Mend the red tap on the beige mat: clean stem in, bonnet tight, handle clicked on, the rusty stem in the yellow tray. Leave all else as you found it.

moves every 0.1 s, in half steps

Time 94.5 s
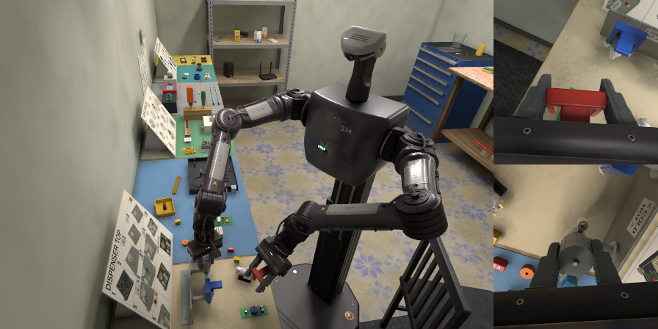C535 R472738429499600500415500448033e490630490 L512717398443574465448500585054e606624379

R504500501500588500500
R504500501500598500500
R504500501500602500500
R504500501499602502500
R504500501499602502500
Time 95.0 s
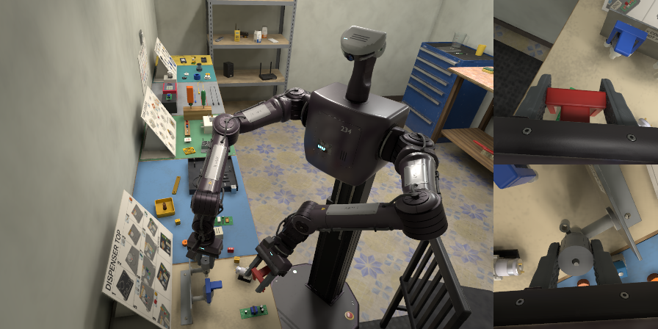C535 R472738429500600501407500537033e490637492 L512717398443574465448500585054e606624379

R504500501500604500500
R503500500499604502500
R503500500499604502500
R503500500499602502500
R503500500499602502500
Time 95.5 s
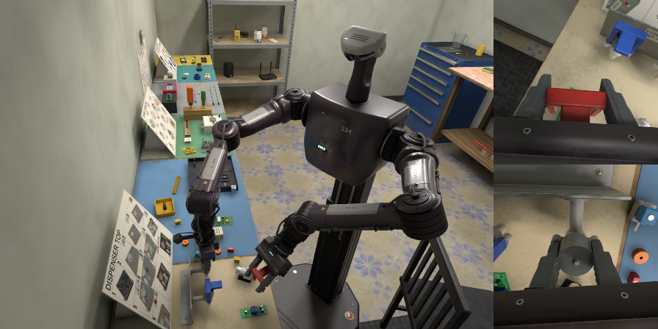C535 R472738429500600501480499598033e490643494 L512717398443574465448500585054e606624379

R503500500499602502500
R503500500499602502500
R503500500499604502500
R504500501499604502500
R504500501500602503500
